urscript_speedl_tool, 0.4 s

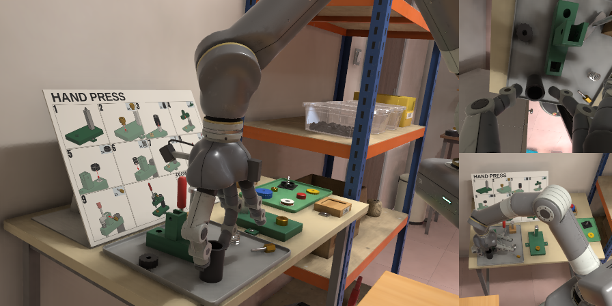R 2 283 617, 2 100 4, 43 -4 90, 51, tips 0 -38 176, 30 124 157, 0 36 178, -30 122 159. Camera 343, 2 21 98, 100 -9 0

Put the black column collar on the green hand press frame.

speedl(in_tool([0.000, 0.000, 0.000, 0.00, 0.00, 0.00]), a=5)
rq_move(194)
set_thumb([0.000, 0.011, 0.000])
set_index([0.000, 0.000, 0.000])
set_middle([0.000, -0.012, 0.000])
set_ring([0.000, 0.000, 0.000])
